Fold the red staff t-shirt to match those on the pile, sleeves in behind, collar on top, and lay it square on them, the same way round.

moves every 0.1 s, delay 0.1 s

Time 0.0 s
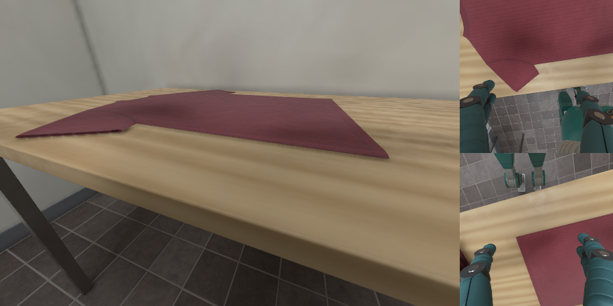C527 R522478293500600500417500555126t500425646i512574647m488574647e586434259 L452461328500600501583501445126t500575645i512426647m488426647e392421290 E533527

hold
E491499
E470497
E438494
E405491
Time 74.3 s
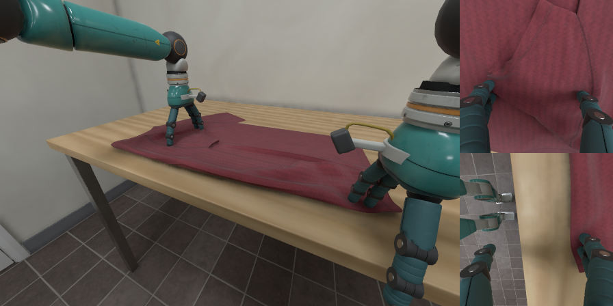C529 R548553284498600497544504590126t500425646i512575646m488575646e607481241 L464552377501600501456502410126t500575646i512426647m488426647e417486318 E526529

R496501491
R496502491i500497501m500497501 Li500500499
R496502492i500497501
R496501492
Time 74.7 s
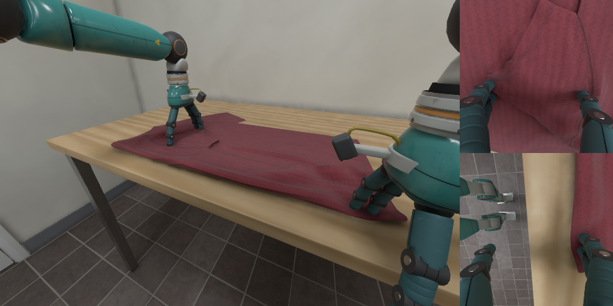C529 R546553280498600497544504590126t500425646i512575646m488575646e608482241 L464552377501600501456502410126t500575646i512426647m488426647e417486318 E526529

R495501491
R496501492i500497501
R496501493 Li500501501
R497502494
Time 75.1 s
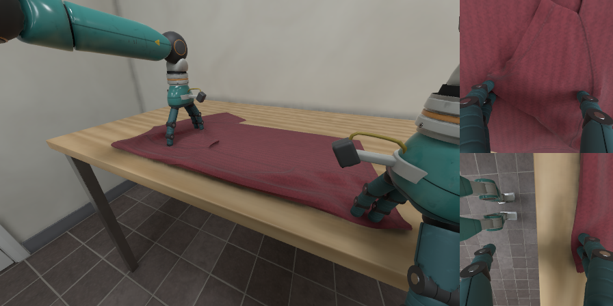C529 R545553277499600497544504590126t500425646i512574646m488574646e608482240 L464552377501600501456501410126t500575646i512426646m488426647e417486318 E526529

R498501496
R499501497
Rm500497502
hold
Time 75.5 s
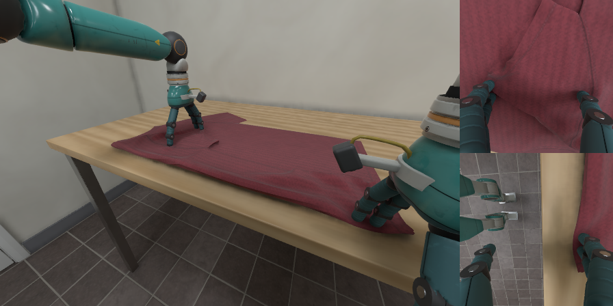C529 R544553275499600497544504590126t500425646i512574646m488574646e608483240 L464552377501600501456501410126t500575646i512426646m488426647e417486318 E526529

hold
Ri500497502
Rm500496501
R500500501 L500499501
R500498501 L500494501
R500495501500500500500 L500486500500501500500
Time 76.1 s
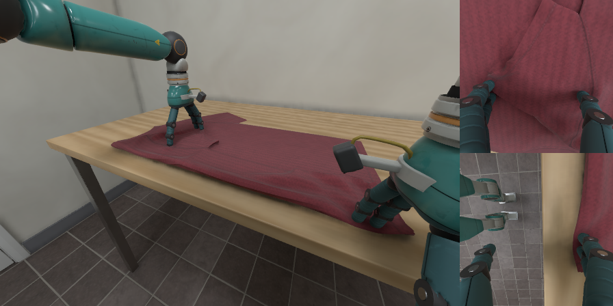C529 R544552275499600497544504590126t500425646i512573647m488573647e608482240 L464551377501600501456501410126t500574646i512426647m488426647e417485318 E526529

R500491501i500498500 L501479500
R500488501501500500500i500500499m500501499 L501478500500498500500t500501500
R501486501501500500500i500502499m500502499 L501482500499494501500t500502499i500499500
R501485502501500500500t500503501i500501500m500501500 L501484499499490501500t500499500i500502500m500502500
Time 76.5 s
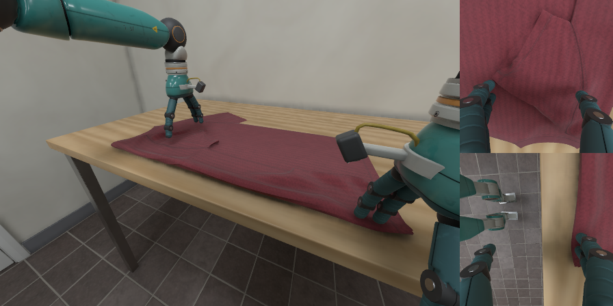C529 R544549275499600497544503590126t500425646i512571648m488571648e608481240 L464544377501600501456502410126t500573646i512427647m488426647e416482318 E526529

R502484503502500499500t500509503i500495502m500495502 L501485498500487500500t500492502i500507502m500507502
R502484502t500504500i500499500m500499500 L502484498500484500500t500497500i500502500m500502500
R503484503t500510503i500492502m500491502 L503483498500482500500t500489503i500508502m500509502
R505485504t500498498i500501498m500500498 L503483497499482500500t500501499i500501499m500500499
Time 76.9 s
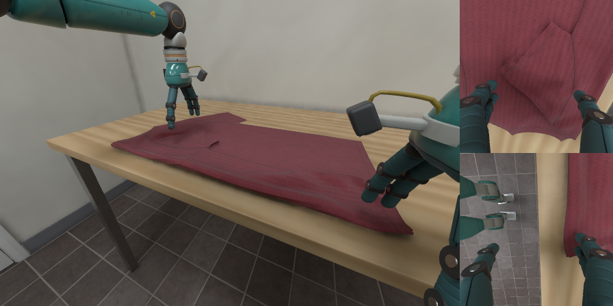C529 R544542276500600500544500590122t500431647i512570648m488570648e609477240 L464537376500600501474501404122t500569647i512431648m488430648e416479319 E526529

R508485504t500501498i500499498m500498498 L503484497499482500500t500499499i500503499m500502499
R509485504i500500498m500500498 L504485497500482500500i500501498m500500498
R510485504t500502499i500498499m500497499 L505487496500482500500t500499498i500502499m500502499
R512486504t500504500i500496500m500495500 L505488495500482500500t500497499i500504500m500503499
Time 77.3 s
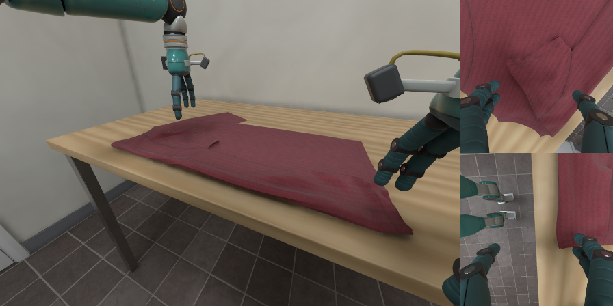C529 R548535278500600500544500590117t500433646i512567647m488566646e611472238 L466529375500600501504501400117t500568646i512434647m488433647e416476319 E526529

R514486504t500504500i500495500 L506488494500482500500t500496500m500504500
R516486505t500504500i500495500m500495500 L507489494500482500500t500496500i500505500m500504500
R517487505i500496500 L507490494499482500500t500497500m500505500
R518488505t500502500i500496500m500495500 L507491494499482500500t500497500i500505500m500505500
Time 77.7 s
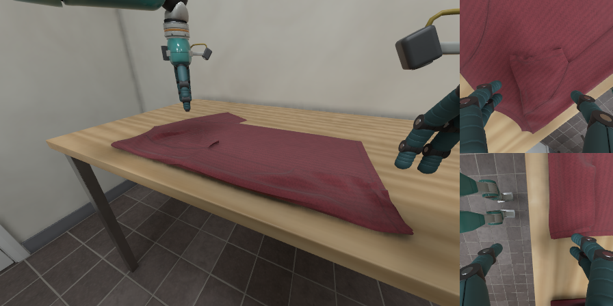C529 R554528279499600500544501590107t500437646i512562647m488561646e614468234 L469525372500600501531501405108t500563646i512439647m488438647e416474319 E526529

R520489506t500502500i500496500 L508492494500482500500t500498500m500505500
R522489506t500503500i500496500m500495500 L509493493500482501500t500497500i500505500m500505500
R523490506t500503500i500495500 L509493492500482501500t500497500m500504500
R524491506t500503500i500495500m500495500 L510494492500482500500t500497500i500505500m500505500
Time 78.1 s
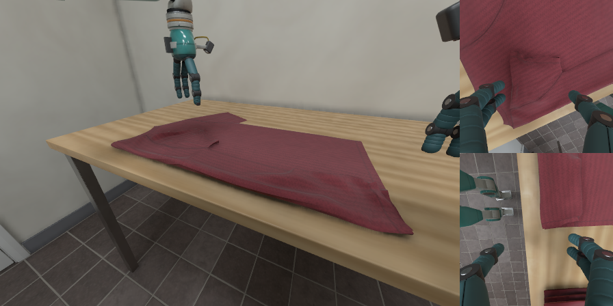C529 R562524281499600499544501590101t500439646i512558647m488557646e616466230 L472521369500600501552501415101t500561646i512443647m488443647e417473319 E526529

R526492506t500503500i500495500 L510495492499482500500t500497500m500504500
R527493506t500503500i500495500m500495500e506492488 L510496492499483500500t500497500i500505500m500505500
R527494506t500504500i500496500 L511497491500484500500t500496500m500504500
R525495506t500509500i500495500m500495500 L510498491500485500500t500496500i500505500m500505500
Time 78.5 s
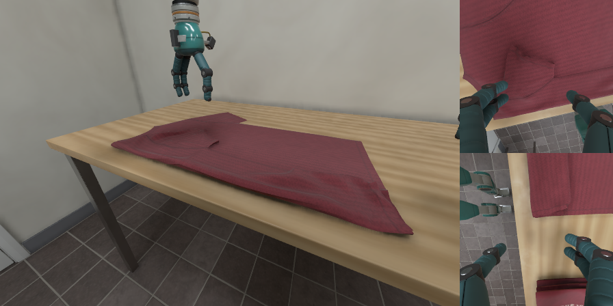C529 R573520284499600499544501590093t500443646i512553647m488552646e619463225 L476519366500600501573500431092t500557646i512447647m488448647e418473320 E526529

R522496505t500504500i500496500 L509499493500486500500t500496500i500504500
R520498505500501499500t500508500i500495500m500495500 L508499494500488500500t500491500i500505500m500505500
R517499504t500502500i500496500 L507500495500491500500t500494500i500505500m500506500
R513500503t500507500i500495500m500495500 L505500496500493500500t500485500i500512500m500512500
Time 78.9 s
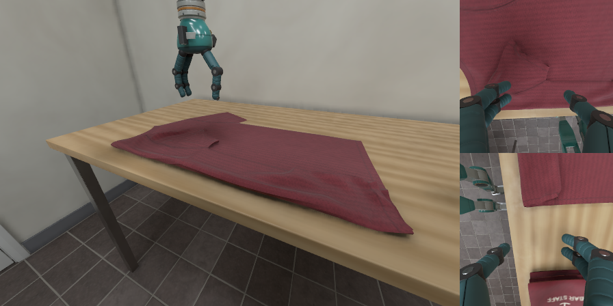C529 R582518286499600499544501590082t500449646i512548647m488548646e620462222 L480518363500600501585501448082t500552646i512452647m488452647e419473320 E526529

R510500502t500502500i500496500 L504500497499495500500t500499500i500504500m500504500
R507500502t500503500 L502500498499497500500t500499500m500501500
Rt500502500 L501500499500498500500t500501500
Rt500500499i500498500m500498500 Lt500494500i500505500m500505500
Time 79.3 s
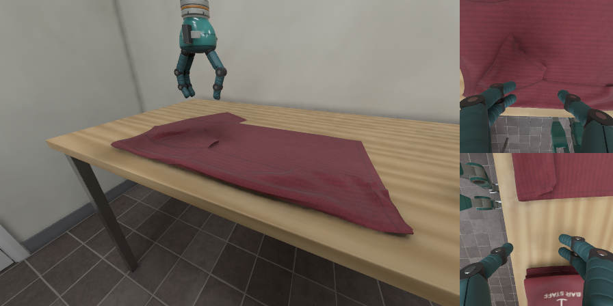C529 R587518287500600499545501589072t500454646i512543647m488543646e621462221 L481518361500600500589500455069t500545646i512459647m488459647e420473320 E526529

Rt500506500i500493500m500493500 Lt500498500i500499500m500499500
Rt500502500i500499500m500499500
Ri500501500m500501500 B503501500
Rt500499500 B510504500
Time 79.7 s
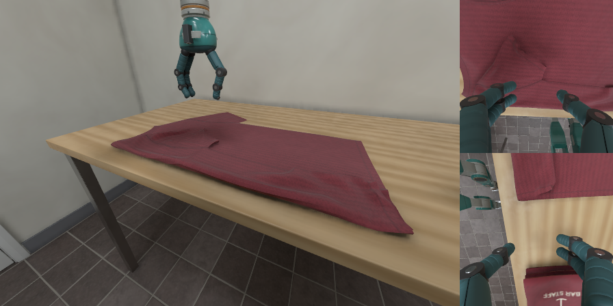C529 R587518287500600499545501589065t500458646i512539647m488539646e621462221 L482518361500600501590500456065t500542646i512460647m488459647e420473320 E526529

R500500501 B520509500
B531514500
B540519500
B548522500
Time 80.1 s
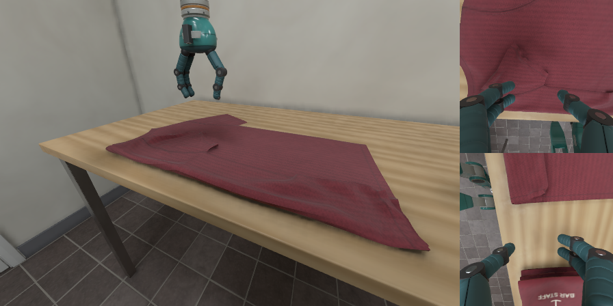C528 R587518287500600500545500589068t500457646i512542647m488542646e621462224 L482518361500600501590501455068t500543646i512458647m488458647e420473324 E526529

B554525500
B558527500
B561528500
B561527500
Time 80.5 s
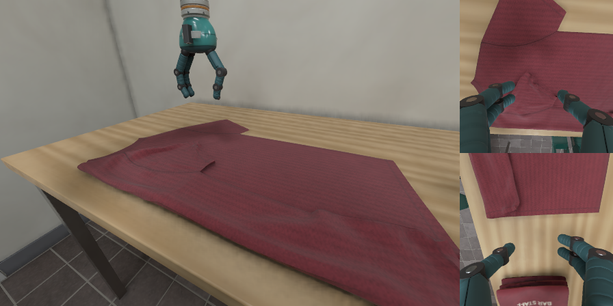C528 R587518287500600500545500589068t500457646i512542647m488542646e620462221 L482518361500600501590501455068t500543646i512458647m488458647e420473321 E526529

B559526500
B555525500
B549523500
B542519500
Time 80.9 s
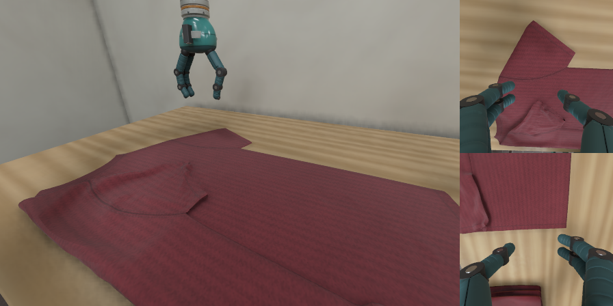C529 R587518287500600499545501589068t500457646i512542647m488542646e620462220 L482518361500600501590500455068t500543646i512458647m488458647e420473320 E526529

B534515500
B524511500
B513506500
hold
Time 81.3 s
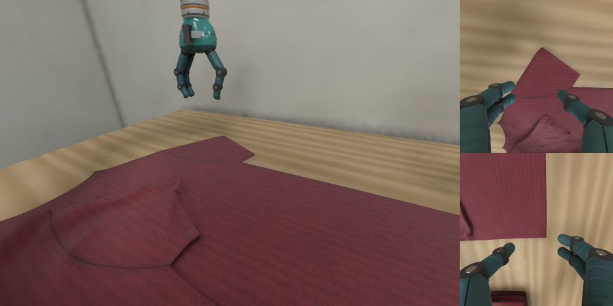C529 R587518287500600499545501589068t500457646i512542647m488542646e620461220 L482519361500600500590500455068t500543646i512458647m488458647e420473320 E526529

hold
hold
hold
hold
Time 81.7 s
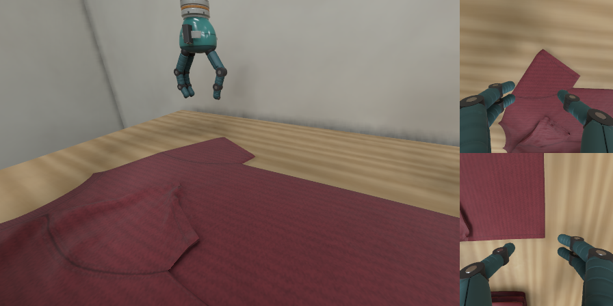C528 R587518287500600500545500589068t500457646i512542647m488542646e620462221 L482518361500600501590500455068t500543646i512458647m488458647e420473321 E526529

hold
hold
R500501499 L500501500500498500500
R500503500t500505500i500496500m500496500 L501503501500496500500t500495499i500504500m500504500
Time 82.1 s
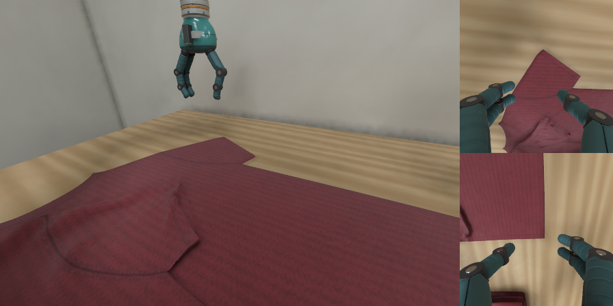C529 R587518287500600499545501589068t500457646i512542647m488542646e621462221 L482518361500600501590500455068t500543646i512458647m488458647e420473320 E526529

R501504500t500503500i500497500 L502505501500493500500t500497500i500503500m500503500
R501505500t500507500i500494500m500494500 L502505502500491500500t500493499i500506500m500506500
R502507499t500517497i500487498m500487498 L502507502500489500500t500484497i500513498m500513498
R501508498t500501500i500499500m500499500 L503508502500487500500t500499500i500501500m500501500
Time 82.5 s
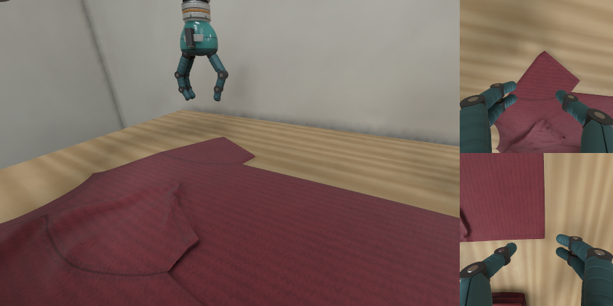C529 R587520287500600499545501589059t500462646i512538647m488538646e621463220 L482520362500600501594500466059t500538645i512462647m488462647e421475321 E526529

R502510498t500508499i500493500m500493500 L503510503500484500500t500493499i500506499m500506499
R502511499t500498501i500501501m500501501 L504511503500482500500t500503501i500500501m500500501
R502511499t500500501i500499500m500499500 L504512503499481501500t500501501
R502511499t500500501i500498500m500498500 L504511504499481501500t500501501i500502501m500502501
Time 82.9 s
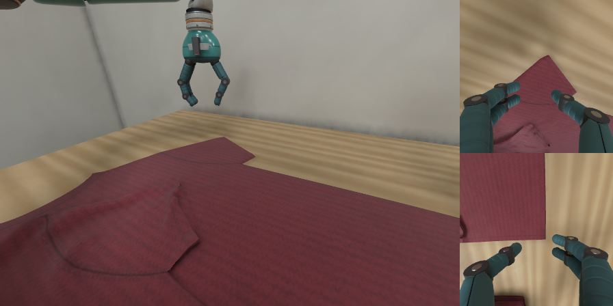C529 R588524286500600499545501589046t500469645i512532646m488532646e621464220 L483524363500600501599500486047t500531645i512467646m488467646e422476321 E526529

R502512498t500503500i500497500 L504511504500480500500t500497500i500502500m500502500
R502512498t500503500 L504512503500480500500t500497500i500503500m500503500
R502511499t500505499i500497500m500497500 L504512503500481500500t500495499i500504499m500504499
R502511499t500511497i500492498m500492499 L504511504500481500500t500489497i500510498m500510498
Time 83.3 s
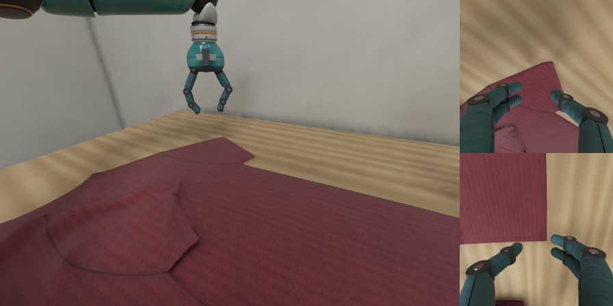C529 R589529285500600499545501589044t500470646i512530646m488531646e622466219 L485529364500600500599500515045t500531645i512469647m488469647e425479321 E526529

R502511498t500502500i500499500m500499500 L504511504500481500500t500498500i500502500m500502500
R502511498t500508498i500494499m500494499 L504512503500481500500t500492498i500506499m500506499
R502512499t500498502i500499501m500498501 L504512503500481501500t500502502i500500501m500500501
R502512499t500504500i500496500m500496500 L504512504500481501500t500496500i500504500m500504500
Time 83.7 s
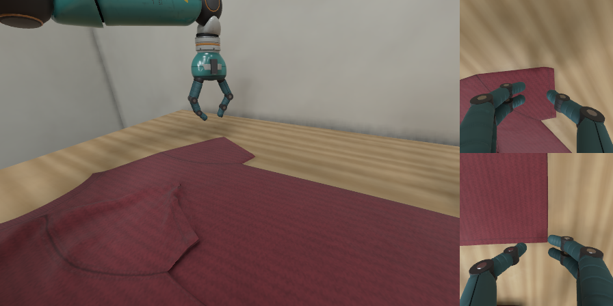C529 R590534285500600499545501589034t500476644i512526646m488527646e622469218 L487534366500600500590500543033t500525644i512475646m488475646e428482321 E526529

R502511498t500499502i500499501m500499501 L504511504500481500500t500501502i500501501m500501501
R502511498501500500500t500505498i500496499m500496499 L504511504500480500500t500494499i500504499m500504499
R502511498t500513496i500490498m500490498 L504511503500481500500t500501501i500499501m500499501
R502511499t500498500i500499500m500499500 L504512503500482500500i500499500m500499500
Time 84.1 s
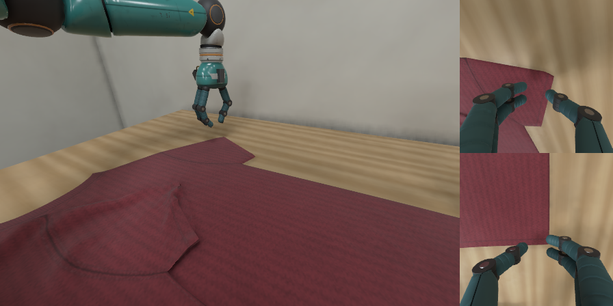C529 R591539284500600500545500589028t500478645i512523646m488523646e622471217 L489539368500600500574500567028t500523645i512477646m488477646e431484321 E526529

R502510499i500502501 L503510503500483500500
R501509499 L503509503500485500500
R501507499 L503507502500488500500t500501500
R501506499 L502506502500490501500
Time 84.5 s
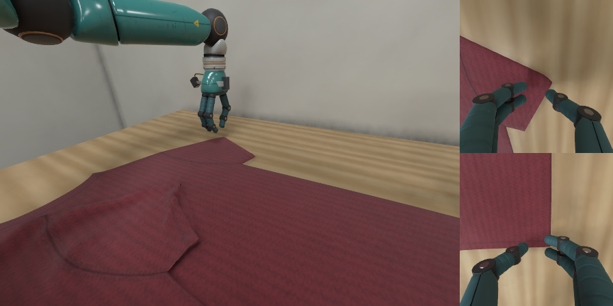C529 R592543284500600500545500589027t500478645i512521646m488521646e622473217 L490543369500600500555500583030t500523646i512477646m488477646e433486321 E526529

R501504500 L501505501500492501500
R501503500 L501503501500495500500
hold
hold
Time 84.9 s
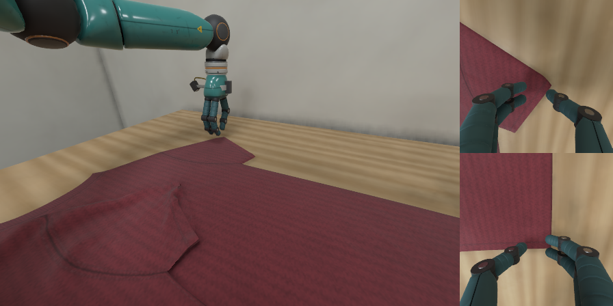C529 R592545283500600500545500589029t500476645i512522646m488522646e622474217 L491545370500600500545500589030t500524646i512477646m488477646e435487321 E526529

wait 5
R500502500 L499503499
R500505500 L499505499
R500508500 L498508499
R500509500 L498509498499499500500
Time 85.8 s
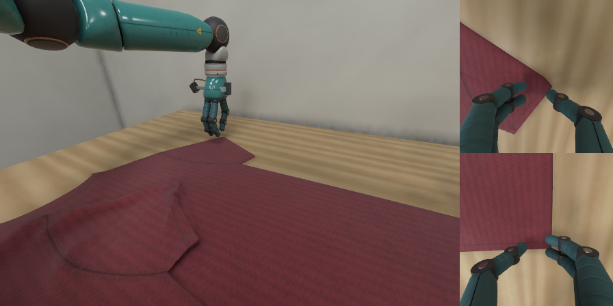C529 R592546283500600500545500589029t500476645i512522646m488522646e622475217 L491546370500600500545500589030t500524646i512477646m488477646e434488321 E526529

R500511500501499499500e500501501 L498510497
R500510501 L498510498499500501500
R500508501 L498508498
R500506500 L499506499
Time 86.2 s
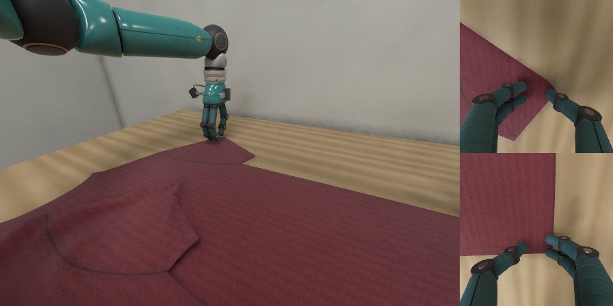C529 R592550284501600501544499590029t500476645i512522646m488522646e622475217 L490550369499600499544501590030t500524646i512477646m488477646e434490320 E526529

L499504499
R500501500
hold
hold
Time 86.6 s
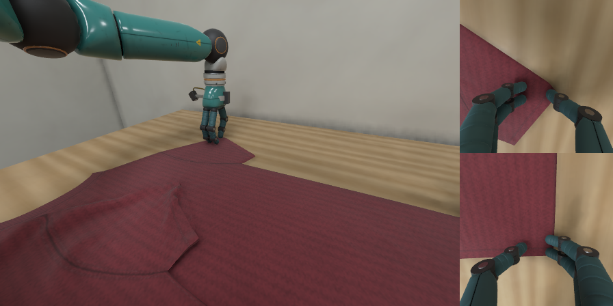C529 R592552284501600501544499590029t500476645i512522646m488522646e622476217 L490551368499600499544501590030t500524645i512477646m488477646e434490320 E526529

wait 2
R500501500
R500503500 L499503500
R500504500
R500503501
R500503501 Li500500501
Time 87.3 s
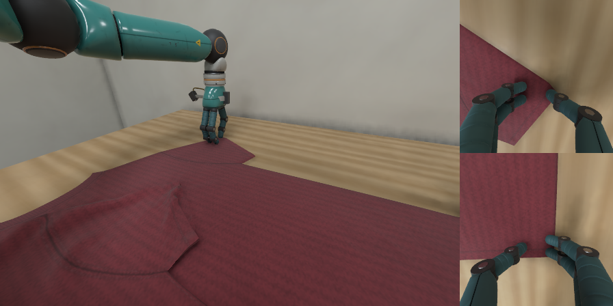C529 R592553284501600501544499590029t500476645i512522646m488522646e622477218 L490551369499600499544501590030t500524645i512477646m488477646e434490320 E526529

R500504501
L500504500t500501501
Rt500500501m500501501
R500503500
hold
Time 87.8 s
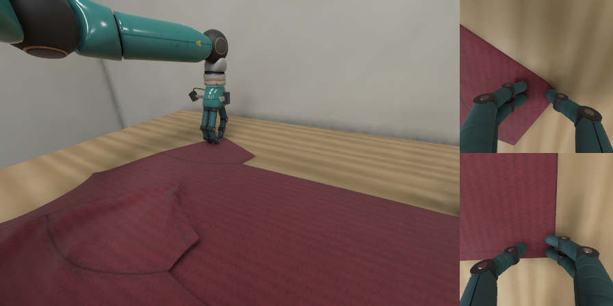C528 R592553284501600501544499590029t500476645i512522646m488522646e622477218 L490552369499600499544501590030t500524645i512477647m488477646e434491320 E526529

Rt500500501
L499503500
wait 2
Rt500502500m500499500 Lt500499500i500501500
R500503500t500506498i500496499m500495499 L499503499t500493498i500506498m500504499
R499503499t500512496i500491498m500491497 L499503498t500486496i500511497m500509498
R499502498t500519492i500485495m500485495 L498503497t500477491i500518494m500517495
R499502498t500524489i500480493m500481493 Lt500474487i500521492m500521492
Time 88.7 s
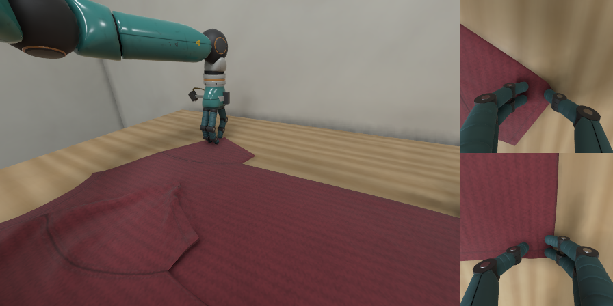C529 R592553284501600501544499590021t500481644i512520646m488519646e622477218 L489552368499600499544501590021t500518644i512481645m488479645e433491320 E526529

R500502498t500519491m500484494 L499501498t500480490i500518493m500517493
R499502498t500512495m500489496 L500501498t500490496i500511497m500510497
R499502498t500509497i500492498m500491497 L499502498t500494499i500509498m500506499
R499503498t500512494i500488496m500487495 L499503498t500489495i500513495m500510497
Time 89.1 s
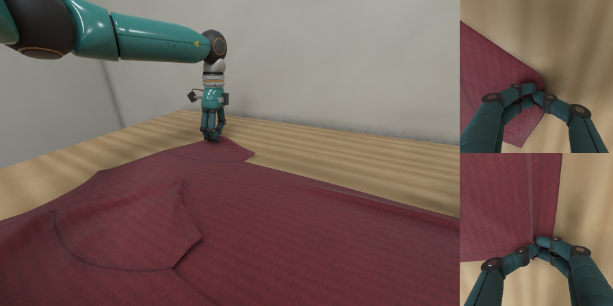C529 R592554283501600501544498590000t500496639i512508642m488509643e622477217 L489552367499600499544502590000t500503639i512491643m488492642e432491320 E526529

R499504497t500516491i500485494m500484493 L499504497t500484491i500517492m500515494
R499504496t500517491i500484493m500483493 L498505496t500483490i500518492
R499504496t500517490 L498504496m500515493
R498504496t500517490i500484493m500483492 L498504497
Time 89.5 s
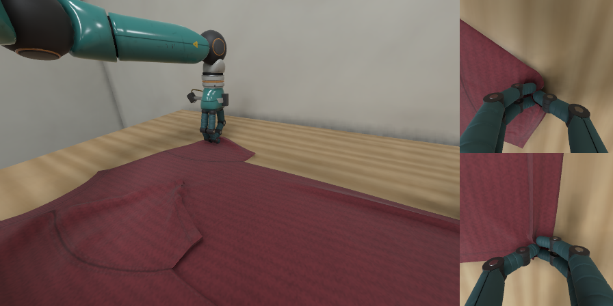C529 R591554282501600502544498590000t500496640i512508643m488508643e622477216 L489552366499600499544501590000t500504640i512492644m488493643e431491320 E526529

Rt500517490m500482492 Lt500482490m500515493
Li500518492
Ri500483492
Rt500518489
Rm500482491 Lt500481489i500519491m500516492
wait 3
R500504498 L499503498
R500503498 L498500497
